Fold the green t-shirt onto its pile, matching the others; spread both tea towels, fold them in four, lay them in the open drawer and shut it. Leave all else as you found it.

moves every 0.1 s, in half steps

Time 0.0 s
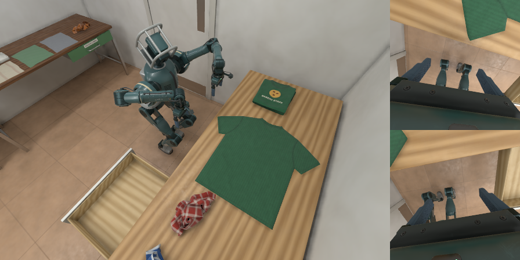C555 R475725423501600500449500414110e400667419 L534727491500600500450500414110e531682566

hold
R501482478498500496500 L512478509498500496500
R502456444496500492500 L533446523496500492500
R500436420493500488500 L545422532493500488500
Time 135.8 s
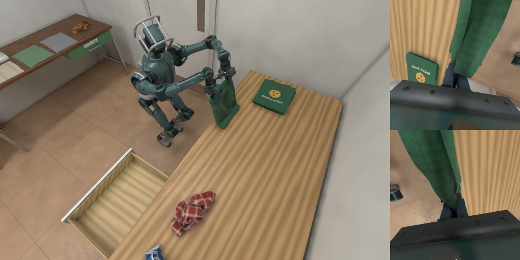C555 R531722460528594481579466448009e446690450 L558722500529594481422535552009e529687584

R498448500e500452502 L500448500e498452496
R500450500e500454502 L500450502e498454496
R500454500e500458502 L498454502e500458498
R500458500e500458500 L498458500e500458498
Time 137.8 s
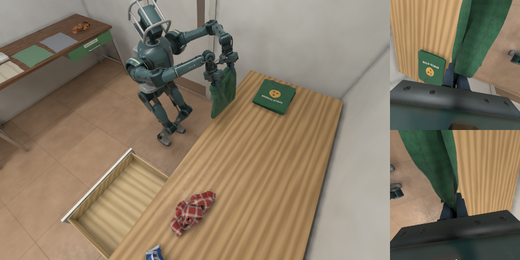C555 R531696460528594481578466448009e446662450 L558696500529594481422535552009e529659584

hold
hold
hold
hold
hold
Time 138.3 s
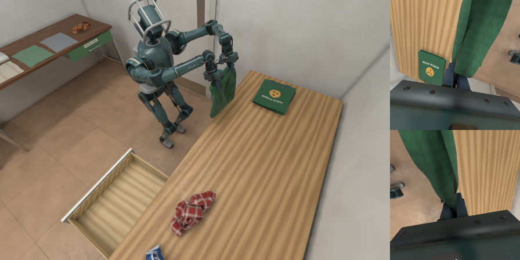C555 R531696460528594481578466448009e446662450 L558696500529594481422535552009e529659584

B502501500
B506505500
B512510500
B519515500
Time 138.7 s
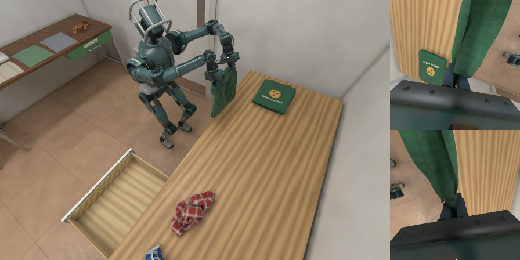C555 R533696460529594481578466448009e448662450 L560696500529594481422535552009e532659584

B526520501
B532526501
B537530501
B541533500
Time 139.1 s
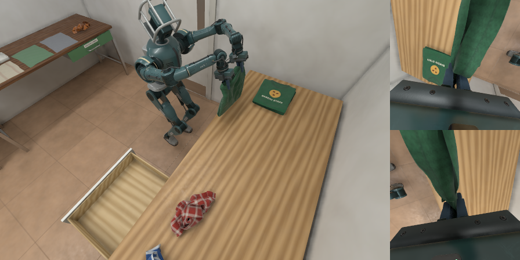C555 R550696462529594481579466448009e465662452 L577696502529594481422535552009e548659586

B544535501
L500500500 B546537501
B548539501
B548538501
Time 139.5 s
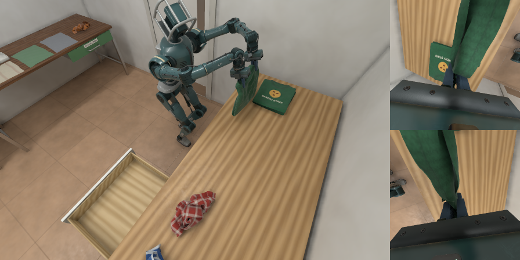C555 R571696464528594481579466449009e489662454 L598696504529594481422535552009e572659588

B547538501
B545536501
B542534500
B537530501
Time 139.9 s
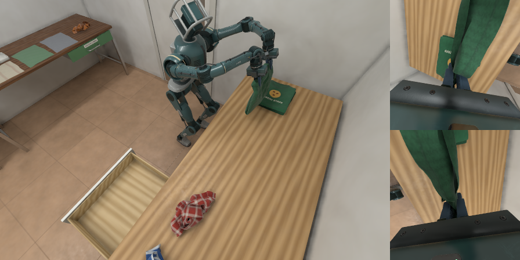C555 R599696467528594481579466449009e513662456 L626696507529594481422535551009e596659590

B533526501
B528522501
B521517500
B514512500
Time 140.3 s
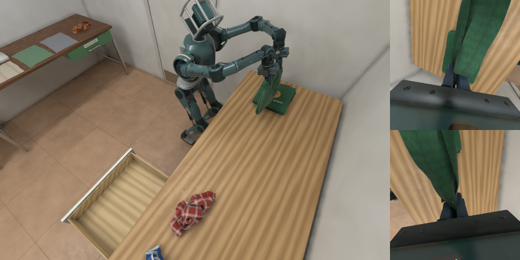C555 R615696468528594481579466449009e529662457 L642696509529594481421535551009e612659592

B507505500
hold
hold
hold
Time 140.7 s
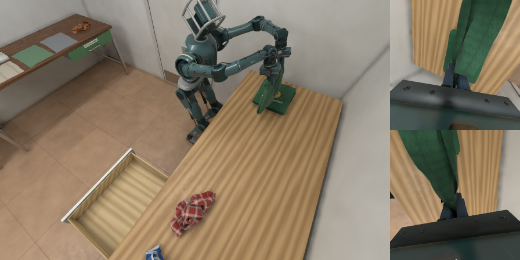C555 R617696468528594481579466449009e531662457 L643696509529594481422535551009e614659592

hold
R500500500
hold
hold
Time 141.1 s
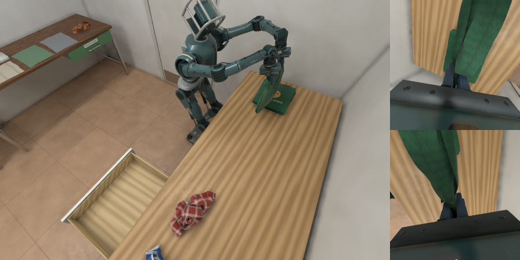C555 R617696468529594481579466449009e531662457 L643696509529594481422535551009e614659592

hold
L500500500
hold
hold
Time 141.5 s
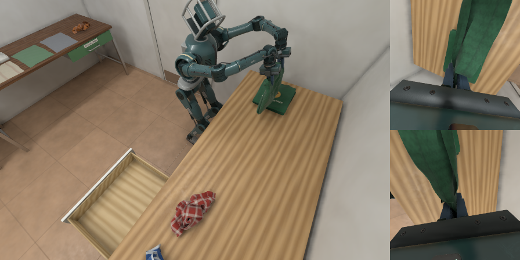C555 R617696468529594481579466449009e531662457 L644696509529594481422535551009e614659592

hold
hold
hold
hold
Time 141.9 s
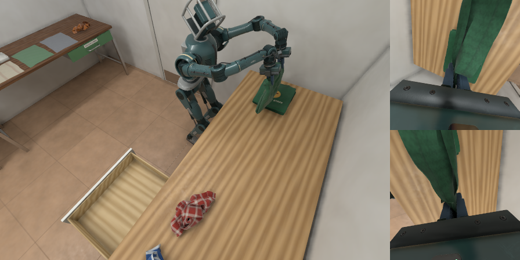C555 R617696468529594481579466449009e531662457 L644696509529594481422535551009e614659592

hold
hold
hold
hold
hold
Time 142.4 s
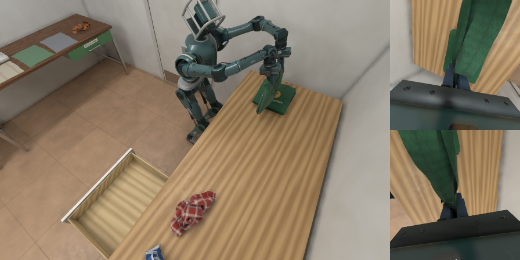C555 R617696468529594481579466449009e531662457 L643696509529594481422535551009e614659592

hold
hold
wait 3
R496500498 L496500498 B500500501
R492500496500502500500 L494500494500502500500 B501500503
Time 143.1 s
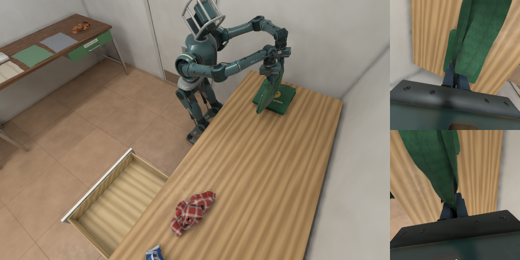C555 R616696468529594481579466449009e531662457 L643696509529594481421535551009e614659592

R486500493 L490500490 B503501506
R484500491500502502500 L487500489500504500500 B504501507
R479500489500504502500 L485500485 B504501509
R475498487 L481500483500504500500 B505501510
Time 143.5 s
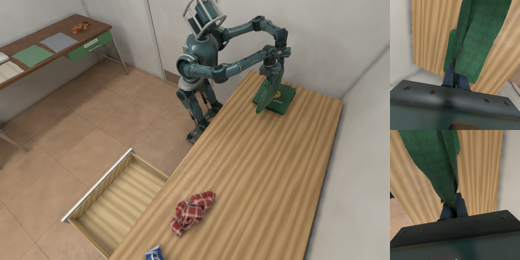C555 R616696468528594481579466449009e532662455 L643696509529594481422535551009e614659592

R469498483500506500500 L475498479500506500500 B506502512
R467500481500506500500 L475500477500506500500 B507502514
R463500482500506502500 L473500475500506502500 B507502516
R459498480502506502500 L469500473500506502500 B508502517
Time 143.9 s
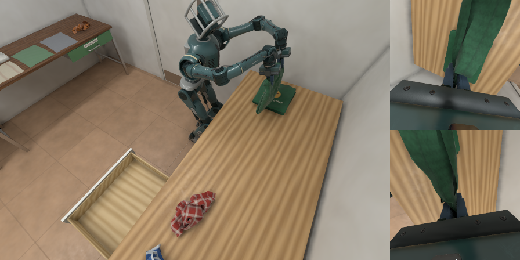C555 R616696468528594481579466449009e533663450 L643696509529594481422535551009e615659592

R457500478502508502500 L467498469500508500500 B509502518
R455500476500508500500 L465500468500508500500 B510503520
R451500474500508500500e457496472 L463500468500508500500e489490474 B510503521
R449500474500510502500 L461500468500508500500 B510503522
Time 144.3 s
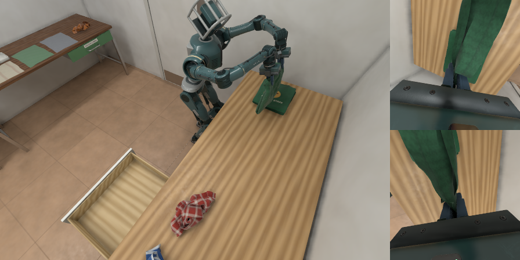C555 R616696468529594481579466449009e536663445 L643696509529594481422535551009e616658593

R445500472500510502500 L458498464500510500500 B511503523
R445500470500510502500 L458500462500510502500 B512503523
R445500470500510502500 L460502462500510502500 B512503524
R443500470500510502500 L456500460500510500500 B512503525
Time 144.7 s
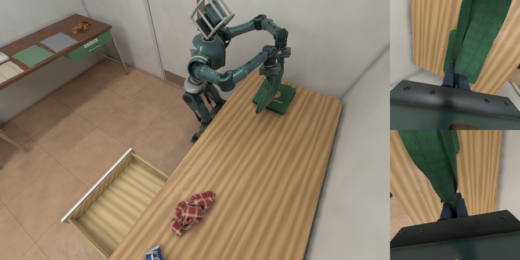C555 R616696468528594481579466449009e539664440 L643696508529594480422535551009e617658593

R441500471500510500500 L454498460500510500500 B512504525
R441498469500510500500 L454498460500510500500e487490469 B512504525
R441498469500510502500 L454500460500510500500 B512504526
R441500471500510502500e445504476 L454500460500510500500 B512503526
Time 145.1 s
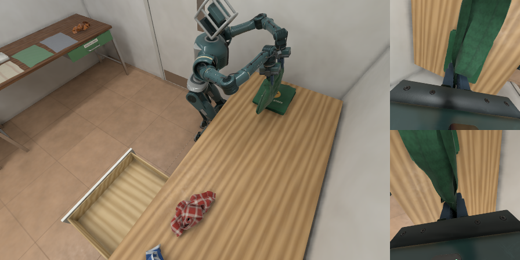C555 R616696468528594481579466449009e543665435 L643696509530593481422536551009e617656593

R439500469500510502500 L452500460500510502500 B512503525
R441500469500510500500 L456500460500510502500 B512503525
R443500470500510502500 L456500460500510500500 B512503525
R445500472500510502500 L458500462500510500500 B512503524
